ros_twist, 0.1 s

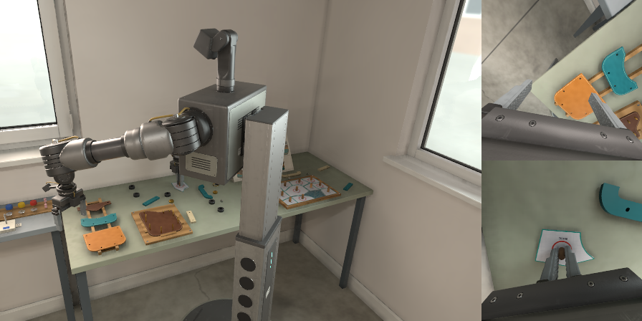R 484 -389 22, 0 0 -100, -96 27 0, 14. L 577 259 132, 0 0 -100, 0 -100 0, 110. Base. Camera -482 1143 970, 34 -85 -41, -92 -39 5

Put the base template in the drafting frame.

right_twist: {linear: {x: 0.000, y: 0.000, z: 0.000}, angular: {x: 0.00, y: 0.00, z: 0.00}}
right_gripper: {position: 0.000}
left_twist: {linear: {x: 0.000, y: 0.000, z: 0.000}, angular: {x: 0.00, y: 0.00, z: 0.00}}
left_gripper: {position: 0.110}
cmd_vel: {linear: {x: 0.000, y: 0.000}, angular: {z: 0.00}}
